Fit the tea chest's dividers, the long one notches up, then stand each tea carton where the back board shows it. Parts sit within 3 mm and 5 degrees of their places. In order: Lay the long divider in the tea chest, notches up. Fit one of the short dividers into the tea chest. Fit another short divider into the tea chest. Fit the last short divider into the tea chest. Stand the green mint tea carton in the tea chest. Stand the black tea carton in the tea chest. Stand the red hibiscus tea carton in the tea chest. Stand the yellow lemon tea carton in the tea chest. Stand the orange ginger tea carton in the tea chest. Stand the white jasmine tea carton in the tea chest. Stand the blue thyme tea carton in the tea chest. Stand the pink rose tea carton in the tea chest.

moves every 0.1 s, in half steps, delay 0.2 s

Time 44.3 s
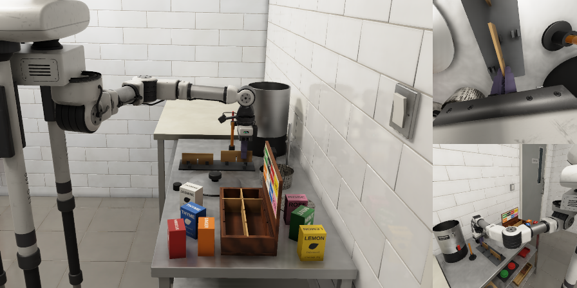C519 R529638613500600500498500600003e438577617

R465460421500554500500
R463472418500570500500
R463484416498580500500e486502505
R465488417498582500500e492510503
R467492417498582500500e496506502
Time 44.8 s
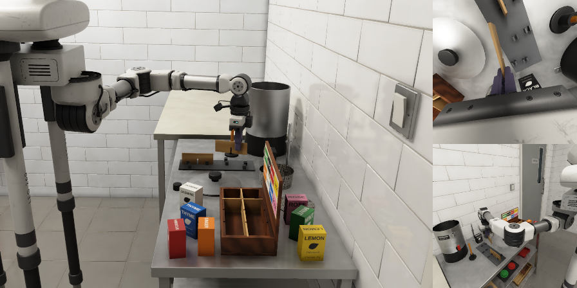C519 R521627596501600500540499592003e433572619

R469492415498580500500e500500500
R472490413498580500500e510502497
R476492412498580500500
R480492412498582502500
R484492412498582502500
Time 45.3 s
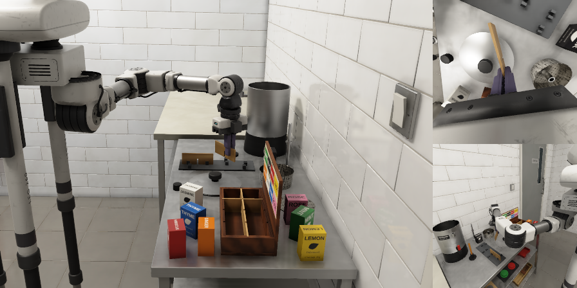C519 R513625572501600498593499537003e434573618

R488492411498580500500
R492492411496580500500
R496492411496580502500
R502492410498582502500
R506492410498582502500
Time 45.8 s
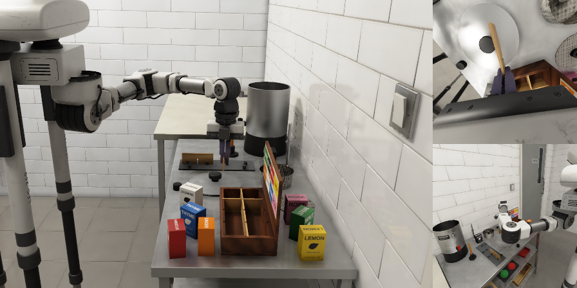C519 R510623552499600496596500473003e445574614

R510492411498580502500
R514492413498580502500
R516492413498580500500
R518494411498580500500
R518496411500576500500
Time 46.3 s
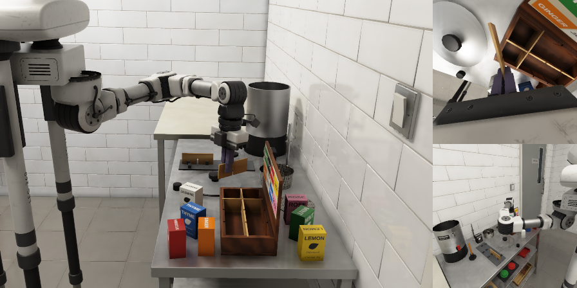C519 R512620527495600497549500413003e464573603

R517498417500562500500
R515502425500544500500
R511510443500526500500
R509518463500512500500e525516470
R506528482
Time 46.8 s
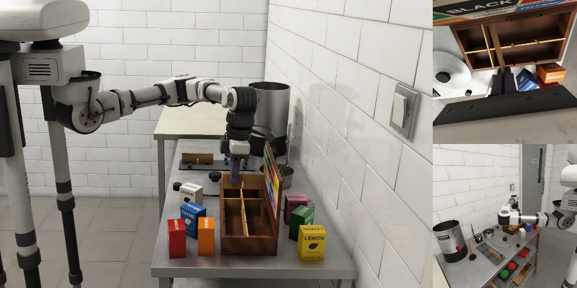C519 R516620508493600500505500400003e479573588

R503536494
R500532498
R498522500500502500500
R500510500
R500506500
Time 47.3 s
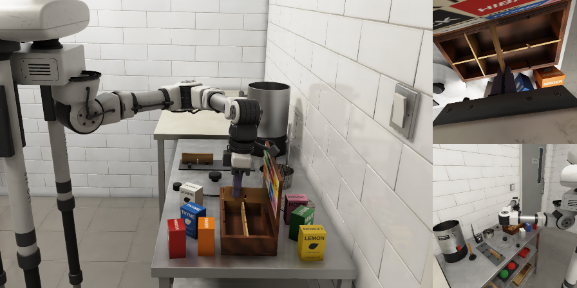C519 R517628505493600500501500400003e480577586

hold
hold
hold
R500502500
R500508500
R500512500
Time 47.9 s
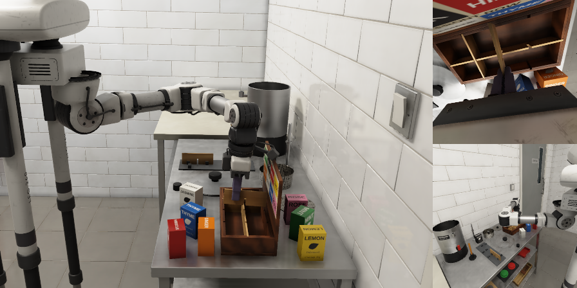C519 R517629505493600500501500400003e480578586

R498512500
R498510500
R498510500
R500510502
R502506504
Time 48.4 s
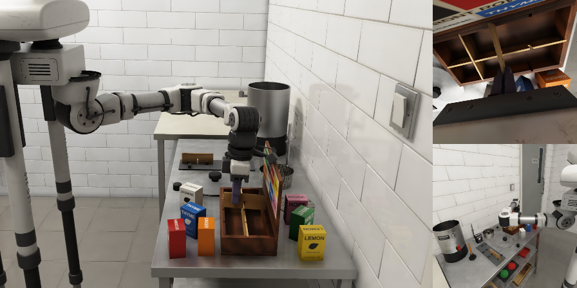C519 R516632505494600500501500400003e480579586

R501506506500498502500
R501506508
R501506508
R502506502500502498500
R502506500
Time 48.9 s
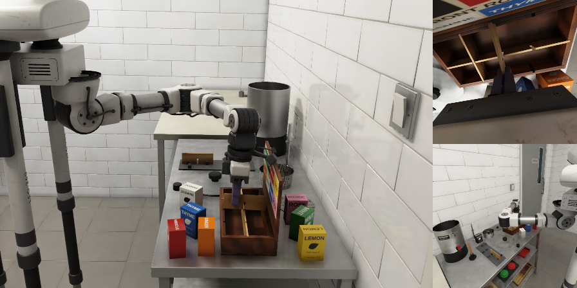C519 R517632506493600499501499400003e479580587

R502508500500502496500
R502506498500500496500
R502506496500496496500
R503506494500494496500
R501506492500492498500
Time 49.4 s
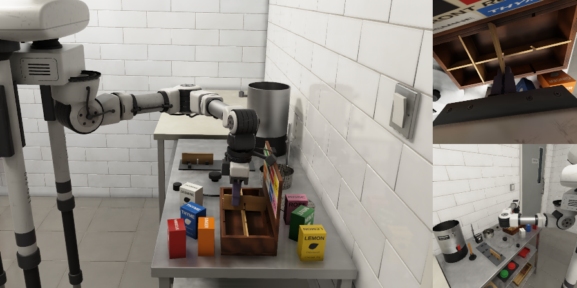C519 R517633506495600500501500400003e479580587

R503504492500494498500
R501506494
R500510496498500496500
R500514498496502496500
R500514500496502496500
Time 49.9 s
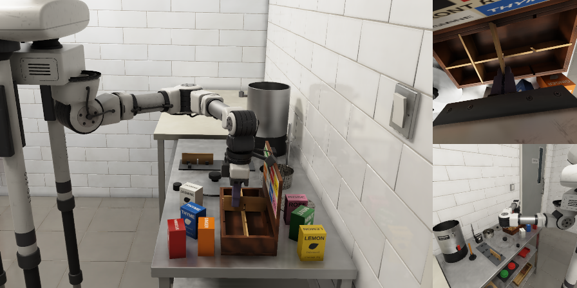C519 R517635505498600501503501400003e480580587

R500512500498502496500
R500514500
R500514500
R500514500
R500512500
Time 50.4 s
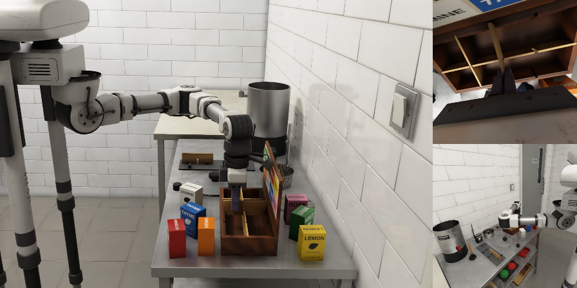C519 R517638505500600500502500400003e479582588

R500510500
R500512500
R500512500
R500512500
R500512500
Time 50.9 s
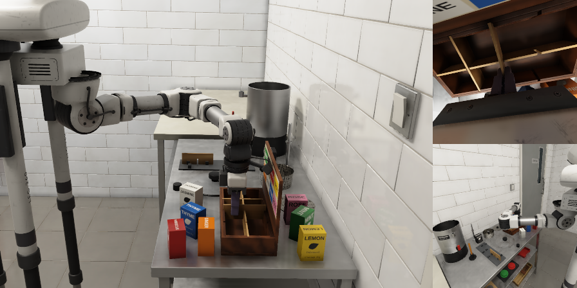C519 R517641505500600500502500400003e479583588

R500512500
R500512500
R500510500
R500510500500502500521
hold
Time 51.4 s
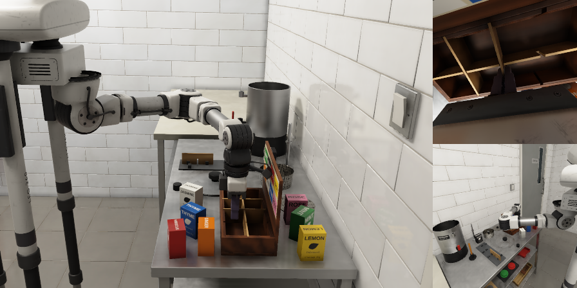C519 R517644505500600500502500400003e479584588

R500502500500500500500
hold
hold
hold
hold
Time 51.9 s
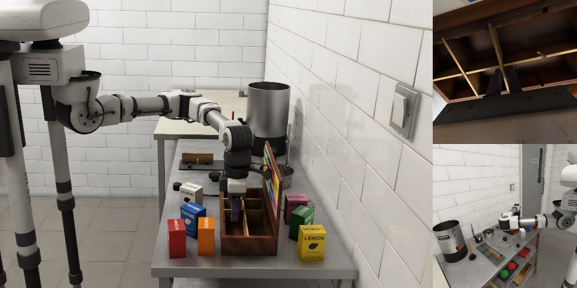C519 R517644505500600500501500400024e478585588

hold
hold
R500490500
R500478500
R500462500
R500452502
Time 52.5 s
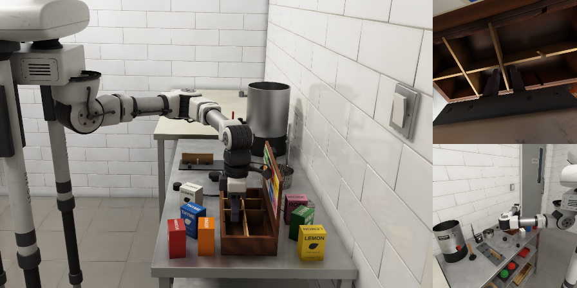C519 R517641505500600500501500400024e479583588

R495450512
R492456525
R483466551e464492543
R475472576
R465480601
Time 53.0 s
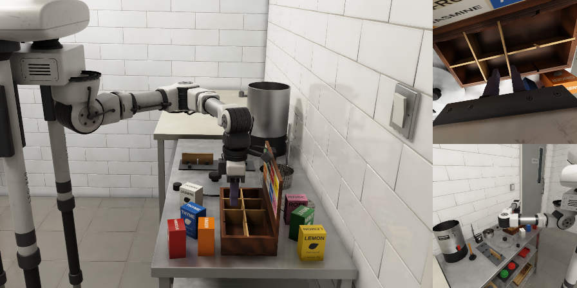C519 R515631510500600500501500400024e475578592

R460484617
R457490625
R457492627
R457494627e380508564
R456494629e379512551
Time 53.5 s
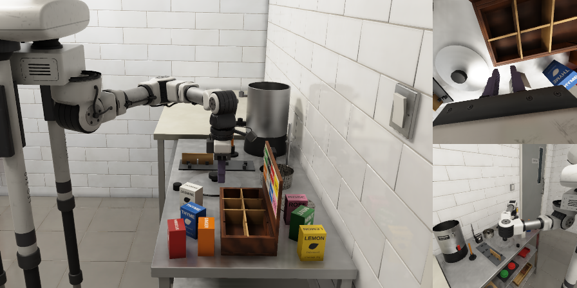C519 R505627539500600500501500400024e451578612

R457494627
R457492627
R455492626502498500500
R456492629
R457494627
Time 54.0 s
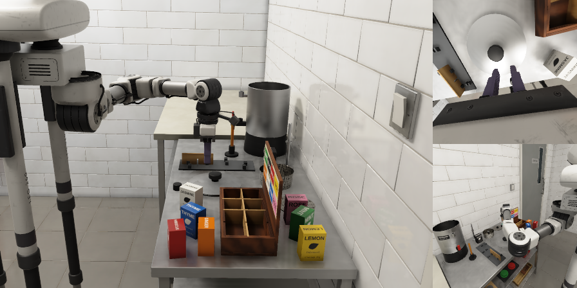C519 R493625575500600500502500400024e419580622

R459494623
R462496611
R465498599
R470504584
R476508568
